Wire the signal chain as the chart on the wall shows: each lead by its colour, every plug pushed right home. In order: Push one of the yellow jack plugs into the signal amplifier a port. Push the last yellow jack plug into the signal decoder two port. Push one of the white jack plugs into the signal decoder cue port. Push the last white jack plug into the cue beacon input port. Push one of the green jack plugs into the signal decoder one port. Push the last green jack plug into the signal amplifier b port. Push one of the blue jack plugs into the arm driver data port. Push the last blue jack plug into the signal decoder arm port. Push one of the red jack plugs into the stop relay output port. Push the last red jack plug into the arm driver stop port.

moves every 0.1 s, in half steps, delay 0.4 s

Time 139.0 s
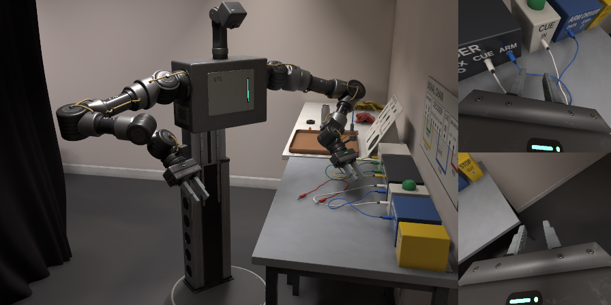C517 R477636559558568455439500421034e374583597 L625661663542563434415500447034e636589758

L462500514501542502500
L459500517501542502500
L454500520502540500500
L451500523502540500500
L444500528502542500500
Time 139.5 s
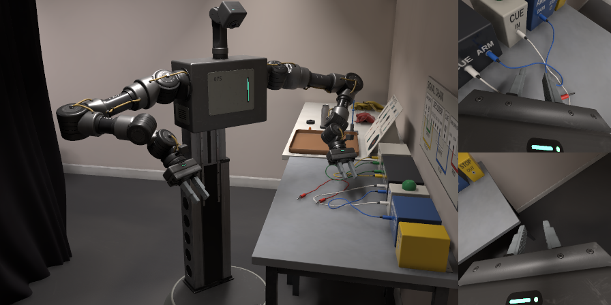C517 R477636559558568455439500421034e374583597 L616661666515564425402501481034e635583766

L440502535502542500500
L430502543502542500500
L422504549502542500500
L423510547502542500500
L429518539502540500500
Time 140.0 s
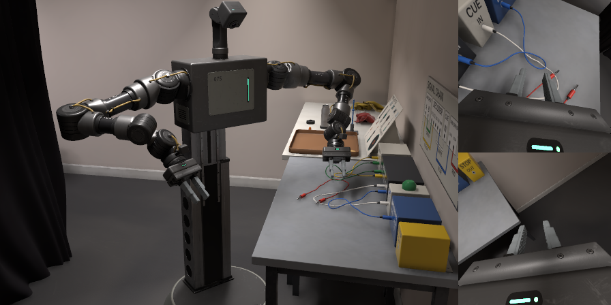C517 R477636559558568455439500421034e374583597 L603661671488565425401500516034e634580772

L443528523502540500500
L454534512500540500500
L470534503500532500500
L484526498500522500500
L493516496500512500500
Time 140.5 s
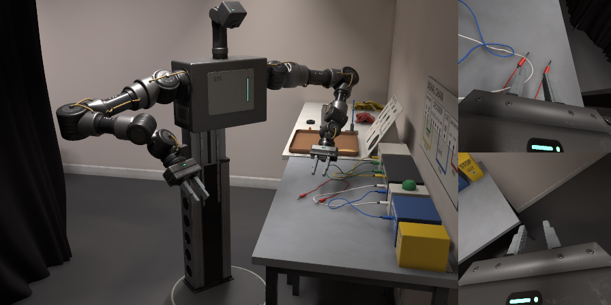C517 R477636559558568455439500421034e374583597 L585664682462566435413500550034e634580772

hold
L498502500
hold
hold
L489518487
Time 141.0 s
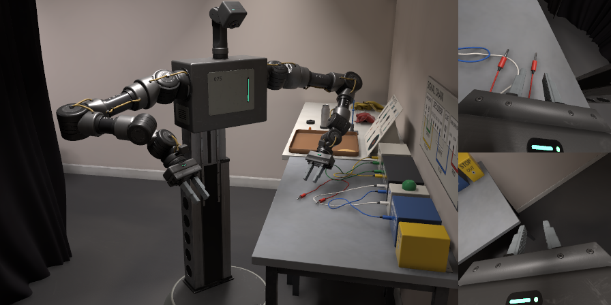C517 R477636559558568455439499421034e374583597 L579670683450566444426500567034e635584766

L475534474502498500500
L467546465502496500500
L469548466e503544443
L475542474
L483532484
L492520492
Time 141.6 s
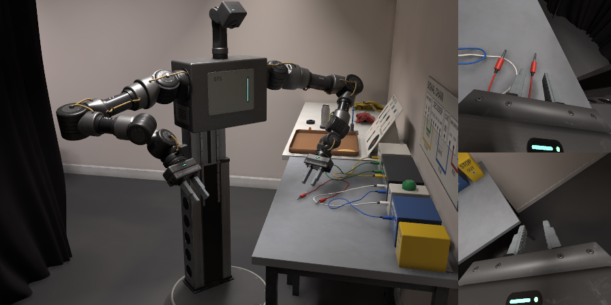C517 R477636559558568455439499421034e374583597 L576675679450566444425500567034e636590759

L495510497
L499504498500498500500
hold
R499502498
hold
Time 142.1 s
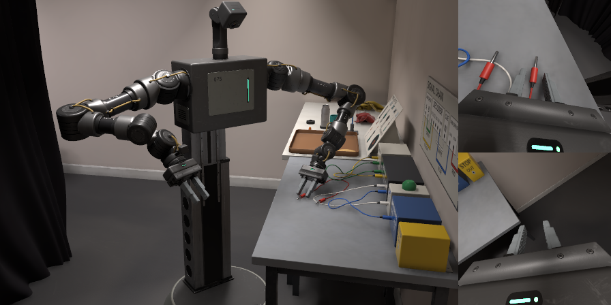C517 R477636559558568455439499421034e374583597 L572683674451566444425500566034e636596752

hold
L499504498500502500466
hold
R502500499
hold
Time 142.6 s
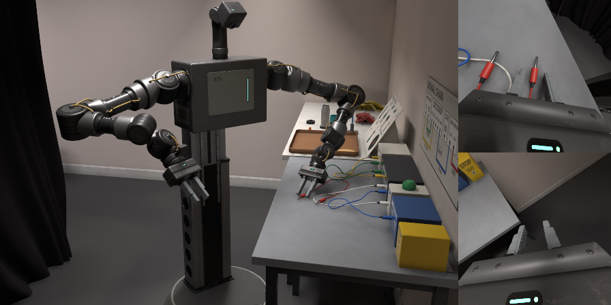C517 R477636559558568455439499421034e374583597 L572683674451566443424500565034e636596752

hold
R500500500
hold
hold
hold
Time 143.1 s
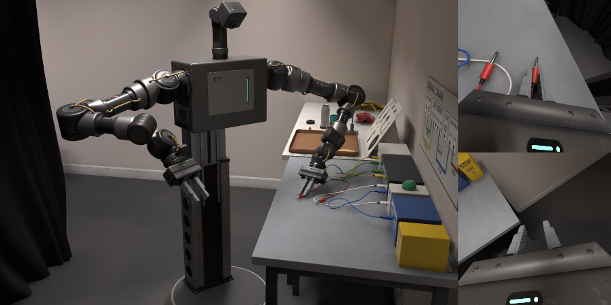C517 R477636559558568455439499421034e374583597 L571683674450566443425500566012e636596752

L500486500
L500464500
L498436500
L498424500
L500416500
L500418500500500500500
L500418500
L498420500
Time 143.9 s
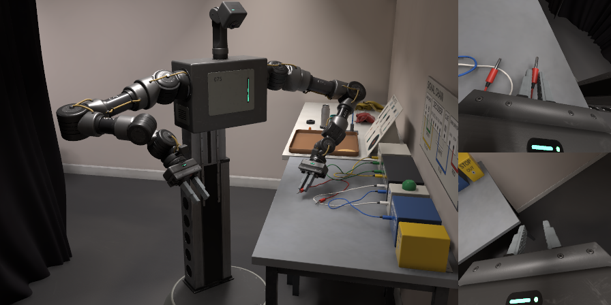C517 R477636559558568455439500421034e374583597 L571673674451566444425500566012e637591755

L500420498
L500428500
L500448500
L500468500
L500486500
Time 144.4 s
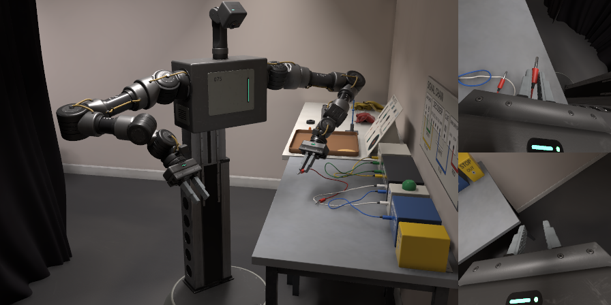C517 R477636559558568455439500421034e374583597 L571652674451566443424500566012e637580762

L500494498
hold
hold
hold
B500500496
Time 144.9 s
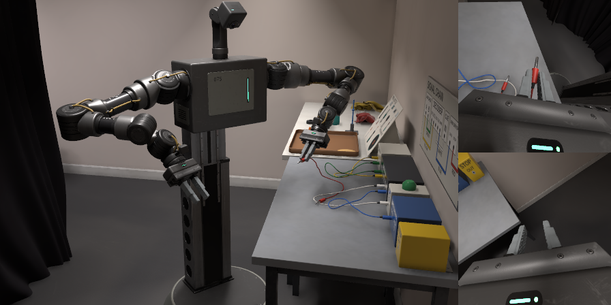C517 R477636559558568455439500421034e374583597 L571644674451566444425500566012e637577764

B500500484
B500500467
R496500499 B500500452
R494500499 L497498497 B500500442
L497498497 B500500435
R498500501 B500500432
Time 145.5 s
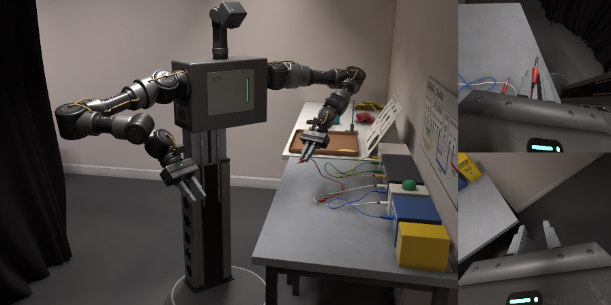C517 R470636560555568452435499424034e369583602 L570644670448566446428500569012e639577756

B500500434
B500500442
B500500455
R502500500 B500500469
B500500485
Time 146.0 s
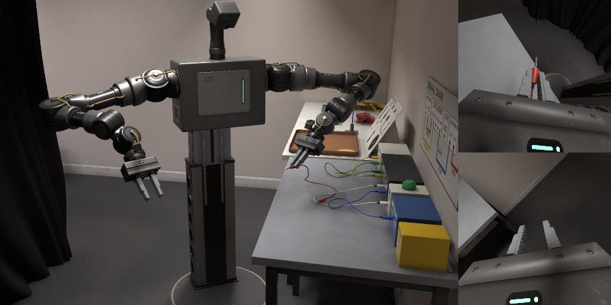C517 R432636567543568440419500442034e345583633 L556644650437566460446500584012e644577717

R504500499 L503500503
hold
hold
R500500500
hold
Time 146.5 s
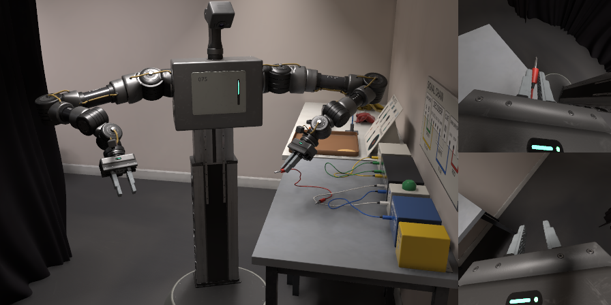C517 R418636573537568436413500450034e337583647 L549644643433566466455500589012e644577701

hold
hold
L507502487500492500500
L515504473500482500500
L523504456500472500500
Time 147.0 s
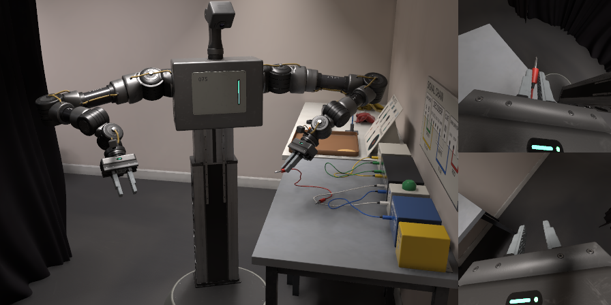C517 R418636573537568436413500450034e337583647 L549644644433566466455500589012e644577702

L527506445500464500500
L531508439500460500500
L533508438500458500500
L536508437498458500500
L535508438498458500500
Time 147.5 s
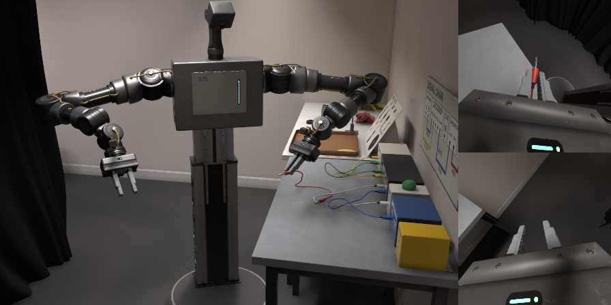C517 R418636573537568436413500450034e337583647 L553645636440566455440500580012e643578701

L535508440500460500500
L535508440500458500500
L535508440500458500500e490510456
L535510440500458498500e489510450
L534510442499460498500e487510450
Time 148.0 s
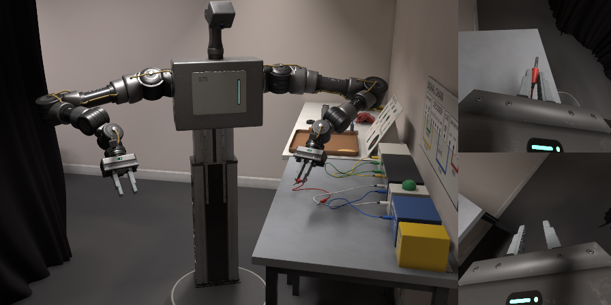C517 R418636573536568436413499450034e337583647 L562647620460566437415500553012e642581696

L534512442498460500500
L536512443500460500500
L536512443500458500500
L536514445500458498500
L534516444500460498500
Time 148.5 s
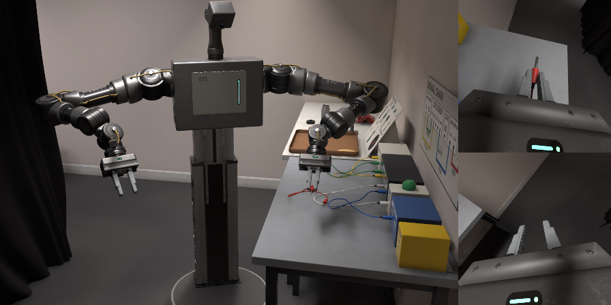C517 R418636573536568436413499450034e337583647 L570650605485566426402500520012e639584684

L534516444500460500500
L536516445500458500500
L537516447500458498500e446498409
L537518447502458499500
L537518449502458499500
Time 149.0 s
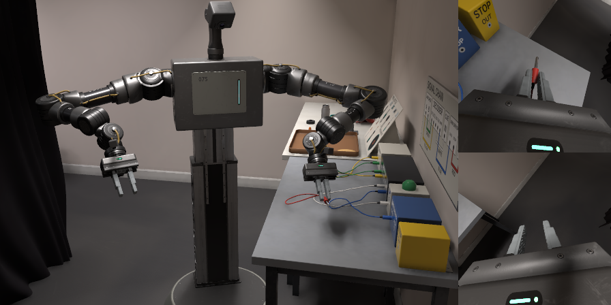C517 R418636573536568436413499450034e337583647 L579653590511566426401499485012e632585667

L537522449502458500500
L537522449500458500500
L535522449500458498500
L534522451500458498500
L532524452502458500500
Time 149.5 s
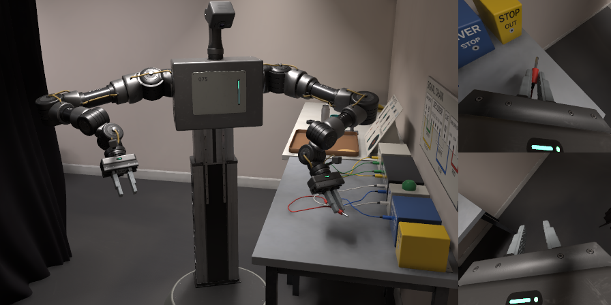C517 R418637573536568436413500450034e337583647 L588658577537566435413499451012e618588648

L534524453502458500500
L533522454500460500500
L536524461500460500500
L538526468500460500500
L542528479502460500500
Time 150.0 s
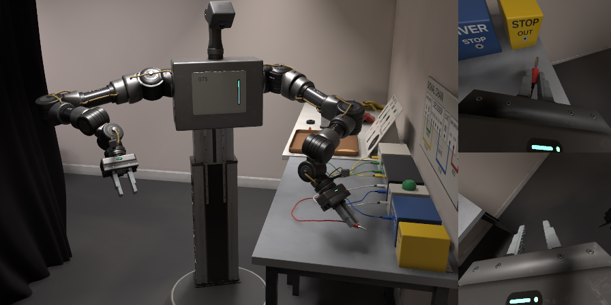C517 R418636573536568436413499450034e337583647 L597663563558566453437500422012e600593634

L544528490500464500500
L536524496500472500500
L525518500500480500500
L515510499
L508504502500496500500
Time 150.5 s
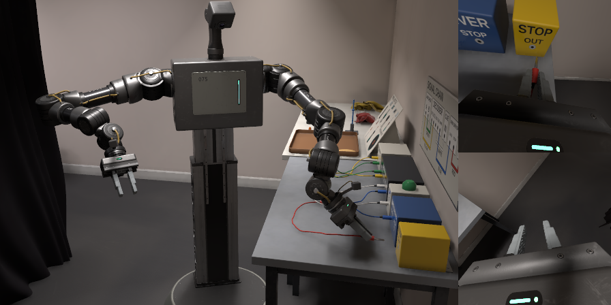C517 R418637573536568436413500450034e337583647 L607669556571566475467500406012e581596626

hold
hold
L500500500
hold
hold
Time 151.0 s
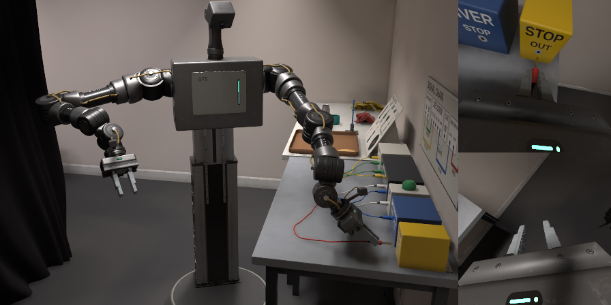C517 R418636573537568436413500450034e337583647 L611672556573566482476500403012e574598624

L514506495
L527512492
L533512491
L531506491
L529500490
L529500492
L527500492
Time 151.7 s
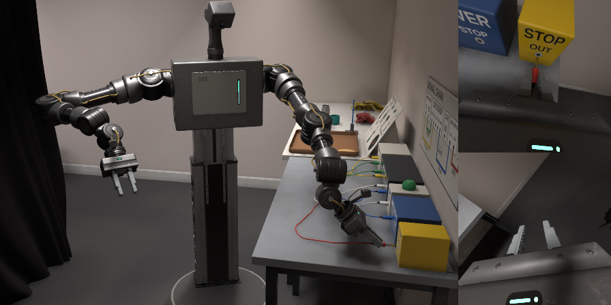C517 R418636573537568436413500450034e337583647 L615674555573566482477500403012e573599624

L530500493e503504503
L530500493e507504504
L535500492e509504504
L530500493e507504504
Le506502501
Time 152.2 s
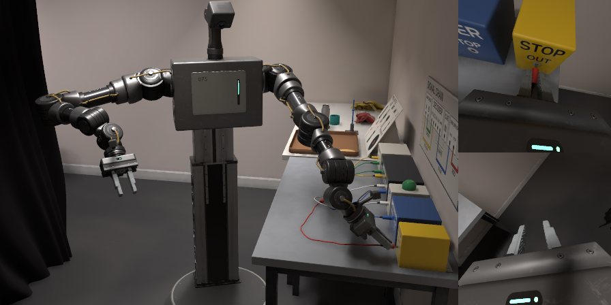C517 R418636573537568436413500450034e337583647 L620674553572567483476500403012e570599623

hold
hold
hold
L506500499e513502505
L496500501e521502507
